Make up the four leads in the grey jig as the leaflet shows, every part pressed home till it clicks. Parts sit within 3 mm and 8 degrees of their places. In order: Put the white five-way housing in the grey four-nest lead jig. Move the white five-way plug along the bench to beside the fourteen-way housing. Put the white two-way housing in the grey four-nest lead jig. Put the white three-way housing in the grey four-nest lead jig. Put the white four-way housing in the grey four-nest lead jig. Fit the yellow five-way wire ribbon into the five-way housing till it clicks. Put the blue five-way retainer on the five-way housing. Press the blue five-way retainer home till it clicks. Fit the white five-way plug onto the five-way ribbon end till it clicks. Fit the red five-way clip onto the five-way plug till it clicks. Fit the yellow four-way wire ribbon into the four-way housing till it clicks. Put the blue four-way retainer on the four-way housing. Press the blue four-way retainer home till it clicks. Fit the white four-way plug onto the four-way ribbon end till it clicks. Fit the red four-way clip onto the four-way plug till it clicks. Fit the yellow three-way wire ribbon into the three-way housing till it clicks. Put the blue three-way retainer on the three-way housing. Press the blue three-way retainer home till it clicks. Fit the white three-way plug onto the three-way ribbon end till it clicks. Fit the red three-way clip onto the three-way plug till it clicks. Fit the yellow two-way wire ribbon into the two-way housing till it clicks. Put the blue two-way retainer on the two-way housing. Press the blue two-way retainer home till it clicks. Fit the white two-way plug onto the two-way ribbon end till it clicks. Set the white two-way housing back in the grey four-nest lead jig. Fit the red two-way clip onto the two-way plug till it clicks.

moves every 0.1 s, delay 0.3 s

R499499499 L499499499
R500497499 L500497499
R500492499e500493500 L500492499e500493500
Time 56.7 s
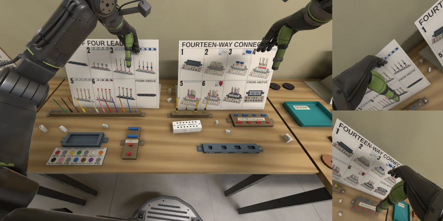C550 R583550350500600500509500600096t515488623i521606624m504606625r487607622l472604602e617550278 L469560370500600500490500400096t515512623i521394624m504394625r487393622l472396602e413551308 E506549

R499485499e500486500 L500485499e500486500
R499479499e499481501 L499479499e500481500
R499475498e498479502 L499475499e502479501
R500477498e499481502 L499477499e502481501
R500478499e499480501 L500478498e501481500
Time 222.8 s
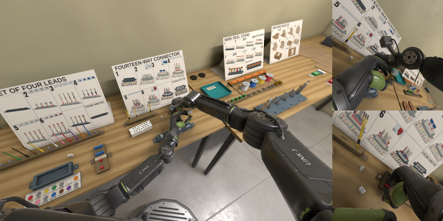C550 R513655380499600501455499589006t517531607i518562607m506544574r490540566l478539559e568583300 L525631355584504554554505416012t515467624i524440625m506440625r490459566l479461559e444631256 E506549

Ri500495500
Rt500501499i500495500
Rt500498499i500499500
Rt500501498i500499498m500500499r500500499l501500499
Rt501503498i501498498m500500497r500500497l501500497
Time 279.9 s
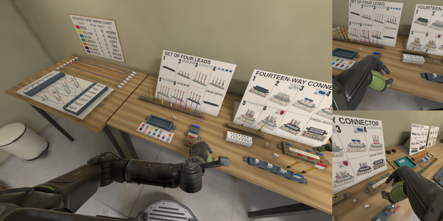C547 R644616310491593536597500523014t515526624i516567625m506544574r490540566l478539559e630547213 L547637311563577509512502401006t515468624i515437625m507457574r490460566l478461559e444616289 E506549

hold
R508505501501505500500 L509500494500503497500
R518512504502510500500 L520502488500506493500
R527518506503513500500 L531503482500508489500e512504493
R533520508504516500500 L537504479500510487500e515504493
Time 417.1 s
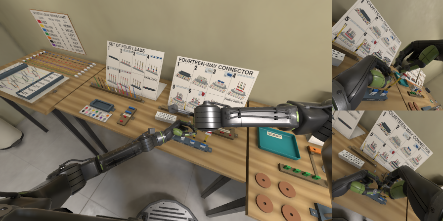C549 R532617332499600502533498594004t515537625i524557625m506555625r490543556l478542551e600561296 L531630333597504475475512404000t516459624i523445625m507449625r490458556l478459551e422618276 E506549

L500498499508500497500
L500498498509500497500
L499499498507499497500
L499499499504499498500
L500499499
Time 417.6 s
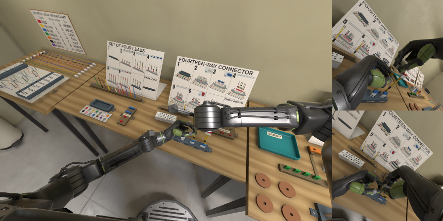C549 R532617332499600502533498594004t515537625i524557625m506555625r490543556l478542551e600561296 L531630333597504476476520405000t515459624i523445625m507449625r490457556l478459551e423619275 E506549

hold
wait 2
Lt499492497i500503499m499504498
Lt498494498i500502499m499503499
Lt498496498l500500501
Lt499497499i500501499m500502499r500500501
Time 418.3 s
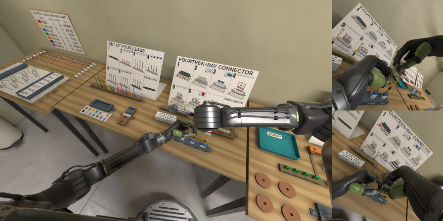C549 R532617332499600502533498594004t515537625i524557625m506555625r490543556l478542551e600561296 L531630333597503477477526406000t515459624i523445625m506449625r490457556l478459551e425621273 E506549

Lt499497499i500501500r500501502l501501502
Lt500497499r500501503l501501503
Lt500498499r500501503
Lt500498500m500501500r500501503l500501502
Lt500498500l500500501
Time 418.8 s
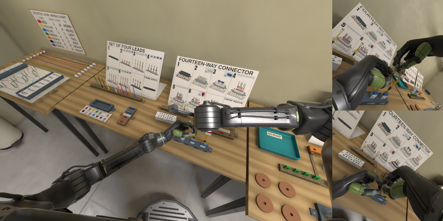C549 R532617332499600502533498594004t515537625i524557625m506555625r490543556l478542551e600561296 L531630333597503477477525406000t514460624i524444625m506448625r490457557l478459552e425621273 E506549

Lt500499500i500500499r500500499l500500499
Lt500501500i500499500m500499500
Lt500503499i500496500m500497499
Lt500505499i500494500m500494499
Lt500506500i500496500m500492500r500500502l500500502
Lt500504501r500501505l501502503
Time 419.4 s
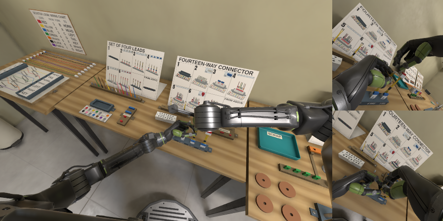C549 R532617332499600502533498594004t515537625i524557625m506555625r490543556l478542551e600561296 L531630333597503477477525406002t515462625i524443625m506447625r490459560l478460554e425621273 E506549

Ll501502503
Lr500501503l501501503
Lr500500502
hold
Ll500500501
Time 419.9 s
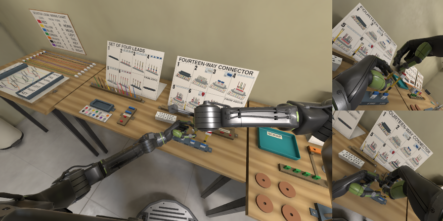C549 R532617332499600502533498594004t515537625i524557625m506555625r490543556l478542551e600561296 L531630333597503477477526406014t515468625i524439625m506439625r490460564l479462557e425621273 E506549

hold
R500497499 Ll500499501
R501489499
R505481500e504488498
R522485504500500498500t500508497e517487489
R538495507499499497500e527491479
R545510507499499498500t500508498m500495498l501500501e531498473
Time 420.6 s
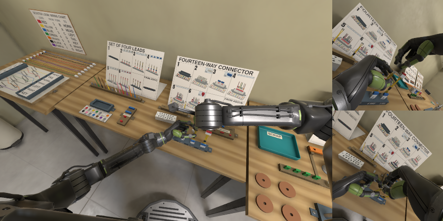C549 R532614332498600502533499594004t515537625i524557625m506555625r490543556l478542551e601560296 L531630333597503477477525406014t515468625i524439625m506439625r490460565l479461559e425621273 E506549

R545523506500499498500r500500501
R540533501500499497500
R533538495500499497500
R527543490500499497500
R522544487500499497500e509517484
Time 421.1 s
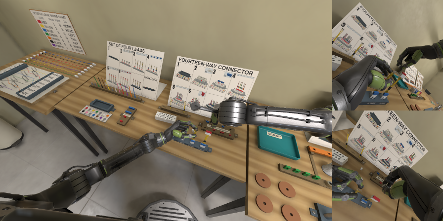C549 R553619336503600501532498595004t515537625i524557625m506555626r490543557l478542552e614558286 L531630333597503477477525406014t515468625i524439625m506439625r490460565l479461559e425621273 E506549

R516542487e504514490
R511539488500499498500
R505530492
R500520497
R499509499
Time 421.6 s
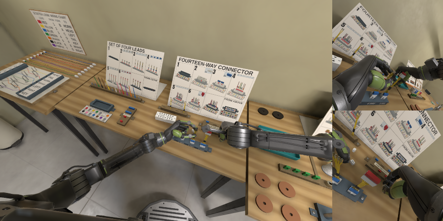C549 R566643331507600501530497595004t515537625i524557625m506555626r490543557l478542552e620567276 L531630333597503477477526406014t515468625i524439625m506439625r490460565l479461559e425621273 E506549

hold
hold
hold
hold
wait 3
R499501499500500501500
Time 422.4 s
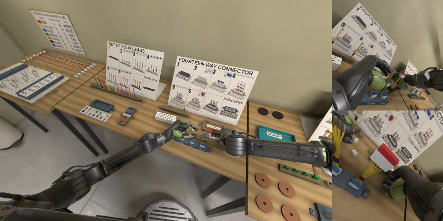C549 R567650330508600501529497596004t515537625i524557625m506555626r490543557l478542552e620571275 L531630333597503477477525406014t515468625i524439625m506439625r490460565l479461559e425621273 E506549

R498503499500499502500
R499504499500499502500
R499504499
R499502500500500501500
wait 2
Rt501506498i500498499m500496498
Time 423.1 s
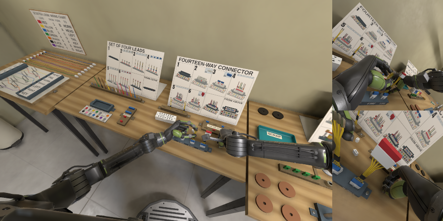C549 R566652330506600501528498596004t515537625i524557625m506555626r490543557l478542552e620572274 L531630333597503477477526406014t515468625i524439625m506439625r490460565l479461559e425621273 E506549

Rt500502500i500499500m500499500
Rt500499500i500501500m500501500
Rt500497500i500503500m500503500
Rt500495500i500505500m500505500
Rt500493499i500506500m500506499r500500502l500499501
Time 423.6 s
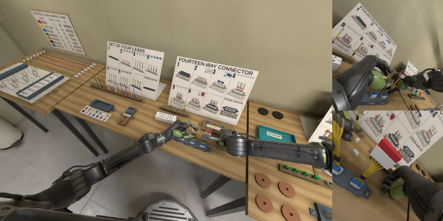C549 R566652330505600500528498596005t515537625i524557625m506556626r490543557l478542552e620572275 L531630333597503477477525406014t515468625i524439625m506439625r490460565l479461559e425621273 E506549

R499500498t501493500i500502500m500504499r500497504l501497503
Rt501494500r500499504l500499503
Rl500499502
Rr500500502l500500502
Rt500503500i500498500m500499500r500499504l501499504
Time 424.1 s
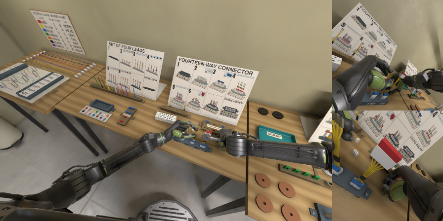C549 R566653330505600501528498596017t515531624i524563625m506563625r490541560l479539554e620572274 L531630333597503477477526406014t515468625i524439625m506439625r490460565l479461559e425621273 E506549

Rt501508499i499496499m500497499r500499502l501500502
Rt501512497i499494498m500495498r500500498l500501498
Rt501509498i499496499l501500497
R500499500501501501500t499495501i501504501m500502501r500500502l500500502
R501499500500503503500t499492502m500504502r500499503l500500502
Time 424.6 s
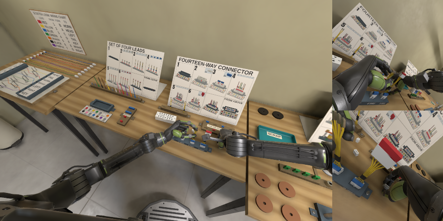C549 R566653330505600500528498596011t515534624i523560625m506561624r490541564l479539558e620572274 L531630333597503477477526406014t515468625i524439625m506439625r490460565l479461559e425621273 E506549

R501499500500504504500t499492502i501505501r500499503l500500502
R500499500500503503500t499494502i500504501r500500502l500500502
R499499500500502501500t500495501i500502500
Rt500496501i500499500
Rm500499500
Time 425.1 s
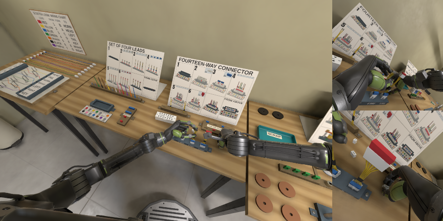C549 R567653330500600500533499595017t515531624i524563626m506563625r490540565l479539558e621572273 L531630333597503477477526406014t515468625i524439625m506439625r490460565l479461559e425621273 E506549

hold
R499500498t500505500i500494500m500495500
Rt500507500m500495500
Rt501507500i500494500m500495500
R500500500500500500500t501508499i500494500m500494500
Rt501508499i500494500m500495500
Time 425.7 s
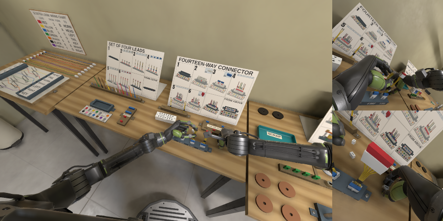C549 R567652330500600500534500594016t514530625i524561626m506561626r490540566l478539560e621572273 L531630333597503477477526406014t515468625i524439625m506439625r490460565l479461559e425621273 E506549

Rt500503499
Rt501508497i499497498m500498498r500500499l500500499
Rt501511496i498496497m500497497r500500497l501500497
R500500499i499497498
Ri499497499r500500497l501501497
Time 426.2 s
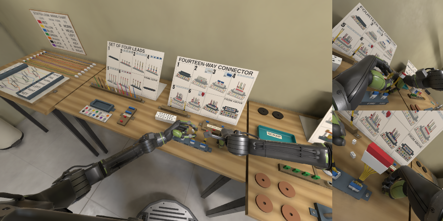C549 R566652330500600500533500594005t514534626i525554627m506555626r490540566l478539560e621572274 L531630333597503477477525406014t515468625i524439625m506439625r490460565l479461559e426621273 E506549

Ri499496499r500500497l500500498
Rr500500497l500500498
Rr500500497l500500498
R500498499
R499491499
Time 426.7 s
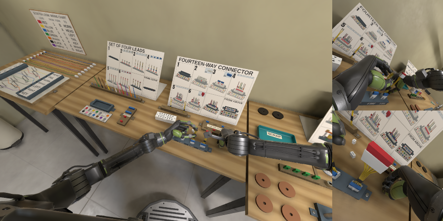C549 R567653330500600500533500594004t515536625i524554626m506555625r490540562l479540556e621572273 L531630333597503477477526406014t515468625i524439625m506439625r490460565l479461559e425621273 E506549

R497481500r499501498l500501498
R493467503501501500500e501486504
R488456504501502500500e500481508
R482450506r500502499e495479514
R478450507500502499500
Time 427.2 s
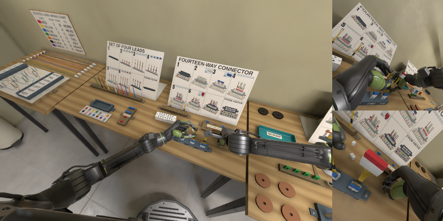C549 R566647330500600500534500594004t514536625i524555626m506555625r490541558l479540553e621569273 L531630333597503477477525406014t515468625i524439625m506439625r490460565l479461559e425621273 E506549

R472452508
R467457508501502500500
R459465507501502500500
R454474504501502499500e465490536
R454486496
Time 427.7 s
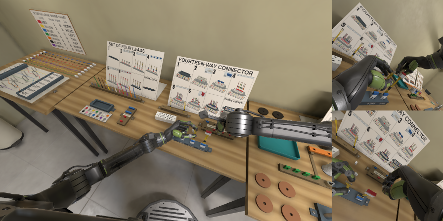C549 R555621334501600502537498593004t514536625i524555626m506555625r490543557l478541552e615560284 L531630333597503477477525406014t515468625i524439625m506439625r490460565l479461559e425621273 E506549

R460497489501501499500
R476508490
R492514495
R500511498
hold
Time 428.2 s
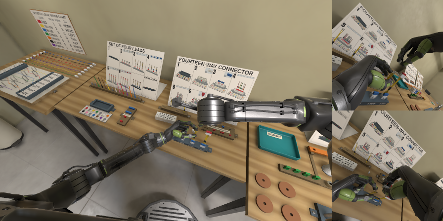C549 R534613333502600503540496592004t514536625i524555626m506555625r490543557l478541552e600558297 L531630333597503477477525406014t515468625i524439625m506439625r490460565l479461559e426621273 E506549

R500500499
hold
hold
hold
L500499499496501501500
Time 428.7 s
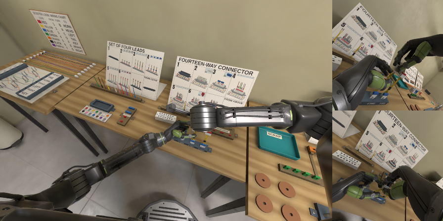C549 R532617332501600504540496592004t514536625i524555626m506556625r490543557l478541552e598561298 L531630333597503477477525406014t515468625i524439625m506439625r490460565l479461559e425621273 E506549

L500499499492501503500
L500499500491500504500
L500500500491500504500
L500500499490500504500
L500500500489500505500
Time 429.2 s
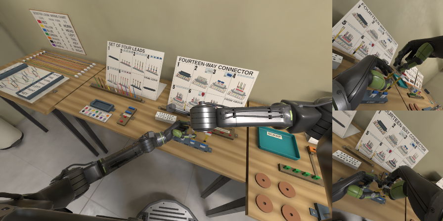C549 R532617332501600503540496592004t514536625i524555626m506556625r490543557l478541552e598561298 L531630333597503476475519405014t515468625i524439625m506439625r490460565l479461559e424620274 E506549

hold
Rt502509498i499495498 L500499499498500501500
hold
hold
hold
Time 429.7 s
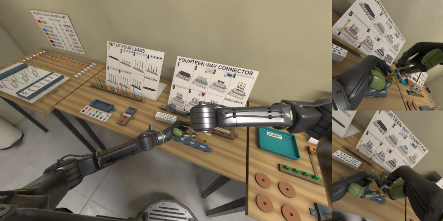C549 R532617332501600503540496592004t514536625i524555626m506555625r490543557l478541552e598561298 L532631334597506475475501403014t515468625i524439625m506439625r490460565l479461559e419615280 E506549

hold
hold
R501500500500502501500 Lt500494500i500504500m500505500
R501502501500503502500
Lt500494500i500505500m500505500
Lt500494500i500505500m500505500
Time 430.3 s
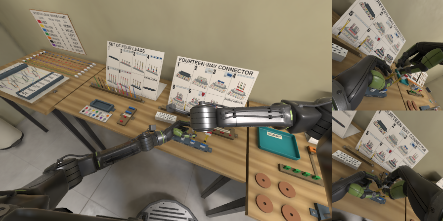C549 R532617332501600503540496592004t515536625i524554625m506555625r490543557l478541552e598561298 L532630333597505475475501403014t515467625i524439625m506439625r490460565l479461559e419615280 E506549

Lt500495499i500505500m500505500
Lt500497499i500505500m500502500
Lt501494498i499501499m500502498
Lt501489496i498503498m500504497r500500498l500500498
Lt502484494i498505497m499506496r500500497
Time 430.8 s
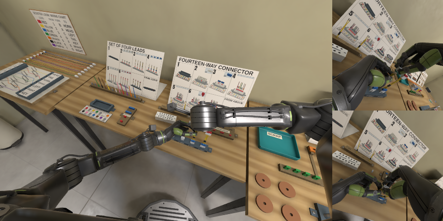C549 R532618332500600503542497591004t515536625i524554626m506555625r490543557l478541552e598562298 L532630333597505475475501403000t515460625i524446626m506446626r490460565l479461559e419615280 E506549

L500498500m499507497l501500497
R500499499 L500497500r500500497
Lr499500497l501500498
Ll500500498
Lm500507496r500500497l500500498
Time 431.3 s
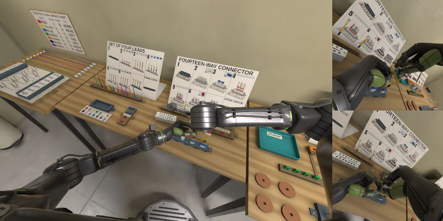C549 R532618332500600503542497591004t515536625i524554625m506555625r490543557l478541552e598562298 L532630334597505475475501403000t515458624i523446625m506446625r491460563l479461557e419615280 E506549

hold
Lr500499497l500499498
hold
hold
Lt501487495r500499499l500499499
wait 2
